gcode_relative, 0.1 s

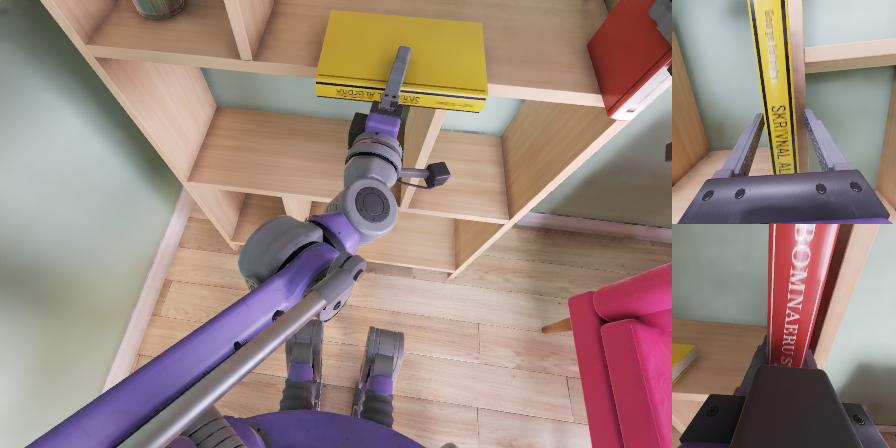R 517 -341 1031, 99 0 -14, 0 -100 0, 32. L 481 -27 934, 99 -14 0, 0 0 -100, 58. Head 8 64. Camera 69 9 1269, 43 6 -90, 14 -99 0

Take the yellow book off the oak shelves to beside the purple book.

T1 G91 G1 X0.0 Y0.0 Z0.0 A0.0 B0.0 C0.0 S0.0
T2 G91 G1 X0.0 Y0.0 Z0.0 A0.0 B0.0 C0.0 S24.8
